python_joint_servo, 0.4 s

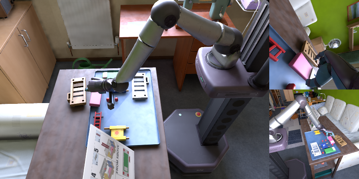R joints -13 61 2 88 68 -39 -71, 679 24 63, 16 -50 -85, 98 -3 20, 50, tips 15 2 124, 15 90 126, 6 44 74, -10 40 66, -22 39 59. Torso joints 741. Base. Camera 478 681 872, -1 -63 -77, -100 2 -1
arm.servo_j([-0.218, 1.064, 0.032, 1.540, 1.186, -0.685, -1.242])
arm.gripper.move(0.050)
arm.move_thumb(0.015, 0.002, 0.124)
arm.move_index(0.015, 0.090, 0.126)
arm.move_middle(0.006, 0.044, 0.074)
arm.move_ring(-0.010, 0.040, 0.066)
arm.move_little(-0.022, 0.039, 0.059)
torso.move(0.741)
base.move(0.000, 0.000, 0.000)

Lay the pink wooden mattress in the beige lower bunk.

arm.servo_j([-0.222, 1.137, 0.028, 1.510, 1.128, -0.705, -1.165])
arm.gripper.move(0.044)
arm.move_thumb(0.015, 0.006, 0.124)
arm.move_index(0.015, 0.087, 0.126)
arm.move_little(-0.021, 0.039, 0.059)
